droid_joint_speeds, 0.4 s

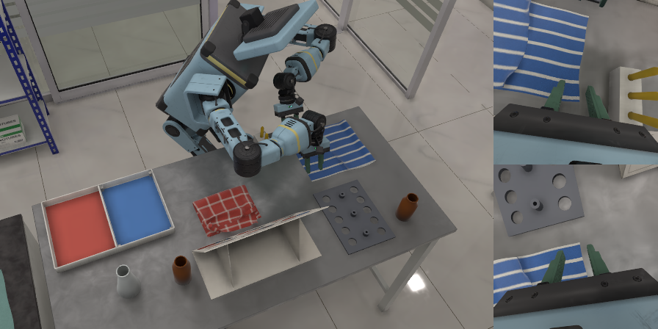R joints 132 55 -97 116 77 -96 112, 509 -307 915, 22 -26 -94, -79 -62 -1, 43. L joints 127 3 -94 119 61 -70 70, 377 -143 914, 35 -46 -82, -79 -61 0, 40. Torso joints 348. Base. Camera 538 -1475 2361, -15 60 -79, 95 30 4

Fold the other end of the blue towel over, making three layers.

[-0.21, -0.02, -0.07, 0.03, -0.21, 0.16, 0.02, 0.61, -0.19, -0.10, -0.18, -0.01, -0.32, -0.06, 0.25, 0.63, 0.000, 0.000, 0.000, 0.000]
